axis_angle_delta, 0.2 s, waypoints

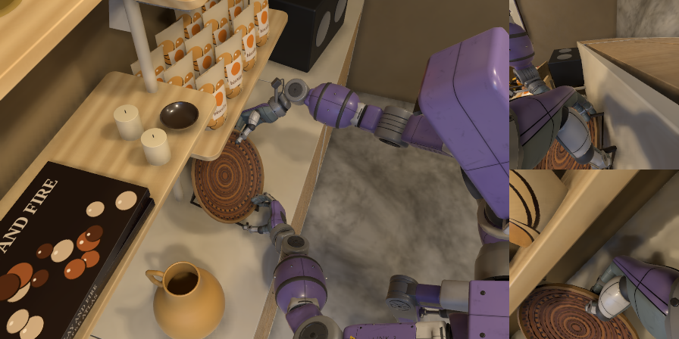R 718 -280 155, 22 93 -29, 82 -34 -46, 0, tips 15 35 124, 20 50 125, 5 51 123, -13 48 121. L 614 -129 28, 86 -13 -49, 11 99 -7, 67, tips 15 -3 124, 21 -87 125, 4 -84 125, -12 -80 122. Camera 405 479 1074, 20 -58 -79, -95 -32 0

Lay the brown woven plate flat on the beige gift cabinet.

right position: -1.6 -6.4 0.4; rotation: 0.38 -0.19 -0.91 1.7; gripper: 0.0; thumb: 0.4 3.2 -1.5; index: -0.1 -2.0 -1.0; middle: 0.0 -0.4 -0.1; ring: 0.2 -0.6 -0.3
left position: -0.1 -0.1 0.1; rotation: 0.26 -0.65 -0.71 0.7; gripper: 5.3; thumb: 0.0 -0.4 0.0; index: 0.0 0.4 0.0; middle: 0.0 0.0 0.0; ring: 0.0 0.0 0.0
